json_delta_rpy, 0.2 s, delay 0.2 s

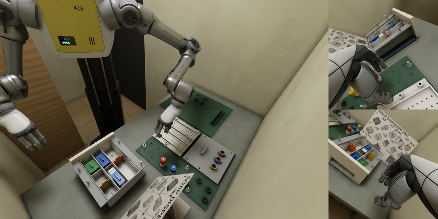R 466 -163 214, 6 6 -100, 73 68 9, 33, tips 15 26 135, 25 75 135, 6 76 135, -11 76 131. L 421 369 145, 1 0 -100, -62 79 -1, 62, tips 12 -12 134, 26 -90 135, 7 -90 135, -11 -44 71. Base. Camera 916 234 752, -72 18 -67, 19 98 6

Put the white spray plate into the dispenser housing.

{"left": {"position": {"x": -16.6, "y": 30.8, "z": -29.6}}}
